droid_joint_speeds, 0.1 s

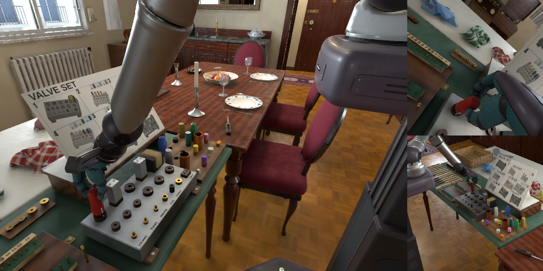R joints -47 84 -26 77 10 -7 40, 597 253 148, 0 1 -100, 100 0 0, 21, tips 15 28 124, 24 65 125, 6 64 125, -10 43 56, -22 42 51. Torso joints 962. Base. Camera 183 541 558, 34 -81 -49, -92 -40 2

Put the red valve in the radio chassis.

[0.00, 0.02, 0.00, -0.02, 0.01, 0.00, 0.00, 0.93, 0.000, 0.000, 0.000, 0.000, 0.000, 0.000, 0.000, 0.000, 0.000, 0.000, 0.000, 0.000, 0.000, 0.000, 0.000, 0.000, 0.000, 0.000, 0.00]
